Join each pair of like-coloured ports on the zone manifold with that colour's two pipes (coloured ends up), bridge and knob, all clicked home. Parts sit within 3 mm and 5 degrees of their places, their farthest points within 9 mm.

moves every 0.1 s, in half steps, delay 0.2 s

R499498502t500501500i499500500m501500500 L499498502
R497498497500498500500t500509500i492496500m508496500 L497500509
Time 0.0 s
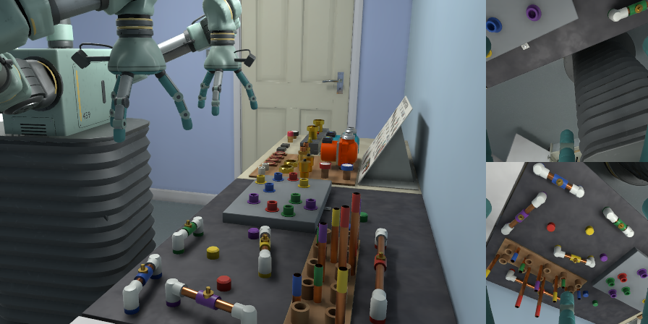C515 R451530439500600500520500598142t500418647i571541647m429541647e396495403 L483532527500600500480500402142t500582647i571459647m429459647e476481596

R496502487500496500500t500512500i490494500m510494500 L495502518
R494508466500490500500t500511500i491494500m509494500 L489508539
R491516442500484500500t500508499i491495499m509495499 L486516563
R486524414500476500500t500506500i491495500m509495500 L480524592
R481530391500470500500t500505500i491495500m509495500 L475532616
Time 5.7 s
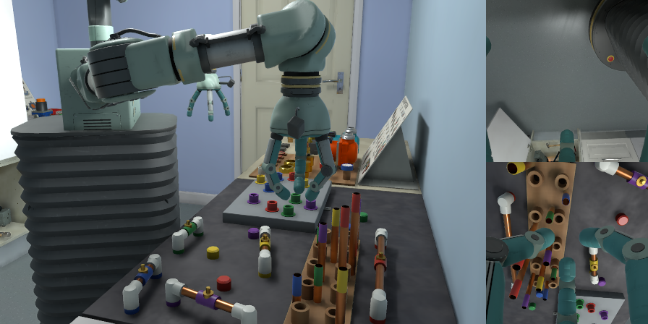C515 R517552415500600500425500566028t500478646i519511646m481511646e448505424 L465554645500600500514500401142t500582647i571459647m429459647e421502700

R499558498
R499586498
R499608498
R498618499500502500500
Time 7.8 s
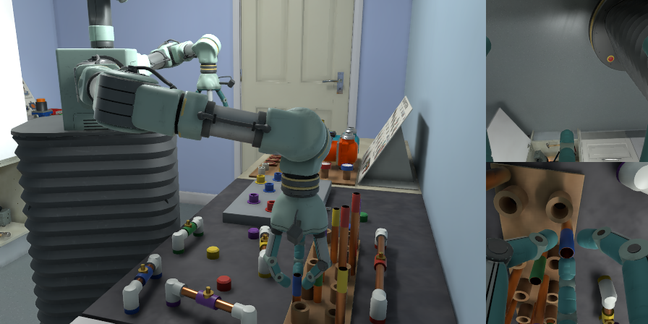C515 R518590414500600500425500566020t500483646i516509647m484509647e449517423 L465555645500600500514500401142t500582647i571459647m429459647e421502700

R499498502t500503501i498499501m502499501
Rt500504500i497498500m503498500
Rt500502499i497498499m503498499
Rt500506497i492495496m508495496
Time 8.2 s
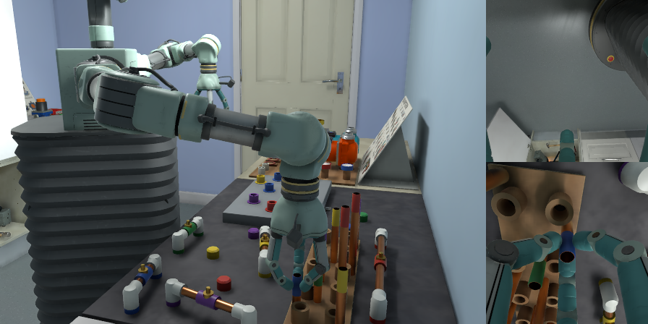C515 R518591414500600500425500566013t500486647i513507646m487508646e449518423 L465555645500600500514500401142t500582647i571459647m429459647e421502700

Rt500509495i487493493m513493493
Rt500509495m513493492
R497488503
R498472507m512494493
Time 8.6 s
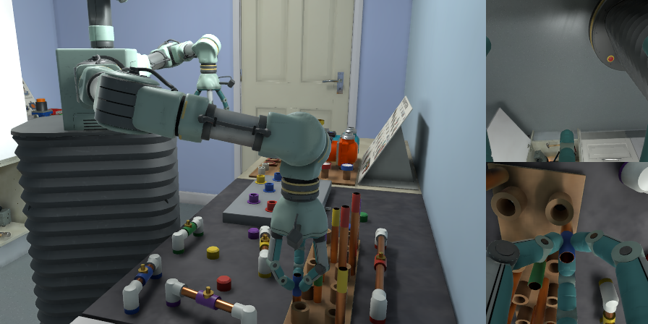C515 R518592414500600500425500566010t500487646i511506646m489506646e449518423 L465555645500600500514500401142t500582647i571459647m429459647e421502700

R499450523500498500500m511494493
R499426552
R500416584500496500500
R501418615
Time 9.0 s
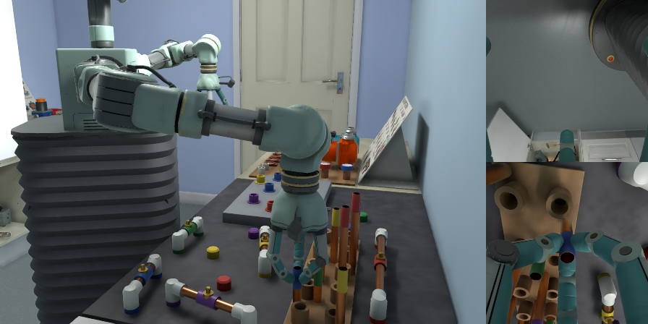C515 R518588416500600500425500566009t500487645i511506646m489506646e449517423 L465555645500600500514500401142t500582647i571459647m429459647e421502700

R502432635500496500500
R501450648500496500500e527478515
R503468654500496500500
R502482656500496500500
